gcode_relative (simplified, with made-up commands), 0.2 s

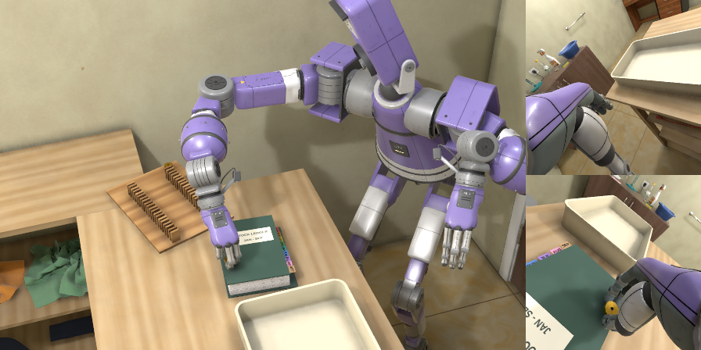R 600 -182 67, 0 -1 -100, 57 82 -1, 16, tips 15 30 124, 25 61 125, 6 62 125, -10 42 58. L 421 299 205, 0 0 -100, -97 -25 0, 96, tips 15 12 123, 21 -106 124, 4 -106 125, -13 -107 122. Base. Camera 1643 658 1378, -64 -45 -62, -55 83 -4

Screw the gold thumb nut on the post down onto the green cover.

T1 G91 G1 X-1.0 Y0.6 Z0.0 A0.3 B0.0 C-16.6 S1.8
